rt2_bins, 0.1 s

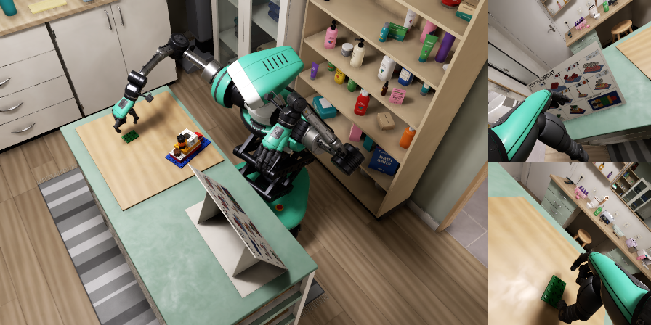R 564 -382 80, 0 -1 -100, 100 -8 0, 42, tips 15 8 118, 15 86 119, 6 44 74, -10 40 66, -21 39 60. L 420 275 275, 1 1 -100, -100 0 -1, 96, tips 15 12 123, 21 -106 124, 4 -106 125, -13 -107 122, -28 -104 102. Base. Camera 1204 820 1412, -48 -41 -78, -66 75 1

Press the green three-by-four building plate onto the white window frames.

0 128 128 120 128 128 128 143 128 128 128 128 128 128 128 128 128 128 128 128 128 128 128 128 128 128 128 128 128 0 128 128 128 128 128 128 128 128 128 128 128 128 128 128 128 128 128 128
